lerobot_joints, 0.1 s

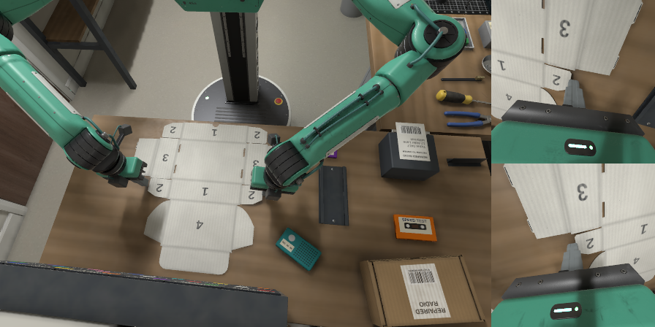R joints 89 38 -109 89 -84 62 -131, 634 -178 29, 1 19 -98, 0 98 19, 0. L joints 80 39 -96 89 89 -69 50, 635 177 28, 0 -18 -98, -1 98 -18, 0. Torso joints 633. Base. Camera 857 179 752, -38 -9 -92, -10 99 -5
{"right_j1.pos": 88.7, "right_j2.pos": 37.7, "right_j3.pos": -108.8, "right_j4.pos": 89.4, "right_j5.pos": -83.9, "right_j6.pos": 61.6, "right_j7.pos": -130.8, "right_grip.pos": 0, "left_j1.pos": 80.4, "left_j2.pos": 38.7, "left_j3.pos": -96.2, "left_j4.pos": 88.9, "left_j5.pos": 89.2, "left_j6.pos": -69.4, "left_j7.pos": 49.9, "left_grip.pos": 0, "t1.pos": 633.3, "forward.pos": 0.0, "left.pos": 0.0, "turn_left.pos": 0.0}

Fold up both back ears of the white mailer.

{"right_j1.pos": 90.1, "right_j2.pos": 34.3, "right_j3.pos": -112.4, "right_j4.pos": 88.4, "right_j5.pos": -87.9, "right_j6.pos": 64.6, "right_j7.pos": -126.7, "right_grip.pos": 0, "left_j1.pos": 81.5, "left_j2.pos": 36.0, "left_j3.pos": -99.3, "left_j4.pos": 88.0, "left_j5.pos": 84.7, "left_j6.pos": -73.0, "left_j7.pos": 53.5, "left_grip.pos": 0, "t1.pos": 633.8, "forward.pos": 0.0, "left.pos": 0.0, "turn_left.pos": 0.0}
